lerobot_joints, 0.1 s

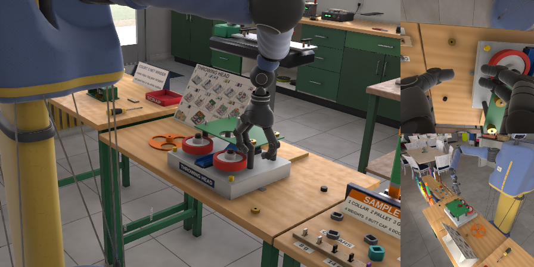R joints 89 79 -116 126 -69 -16 39, 471 -491 931, -1 -1 -100, -8 100 0, 50, tips 0 -37 160, 15 36 162, -15 35 161. Torso joints 868. Base. Camera -515 -1518 1548, 55 75 -36, 81 -58 3
{"j1.pos": 88.7, "j2.pos": 79.1, "j3.pos": -115.5, "j4.pos": 126.1, "j5.pos": -68.6, "j6.pos": -15.9, "j7.pos": 39.4, "grip.pos": 33, "thumb_x.pos": 0.0, "thumb_y.pos": -37.4, "thumb_z.pos": 159.7, "index_x.pos": 15.2, "index_y.pos": 35.7, "index_z.pos": 161.7, "middle_x.pos": -15.2, "middle_y.pos": 35.1, "middle_z.pos": 161.5, "t1.pos": 867.8, "forward.pos": 0.0, "left.pos": 0.0, "turn_left.pos": 0.0}

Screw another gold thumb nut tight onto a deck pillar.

{"j1.pos": 88.5, "j2.pos": 80.8, "j3.pos": -116.7, "j4.pos": 125.7, "j5.pos": -67.2, "j6.pos": -16.6, "j7.pos": 21.0, "grip.pos": 33, "thumb_x.pos": 0.0, "thumb_y.pos": -37.0, "thumb_z.pos": 159.7, "index_x.pos": 15.2, "index_y.pos": 35.7, "index_z.pos": 161.2, "middle_x.pos": -15.2, "middle_y.pos": 35.5, "middle_z.pos": 160.8, "t1.pos": 867.9, "forward.pos": 0.0, "left.pos": 0.0, "turn_left.pos": 0.0}
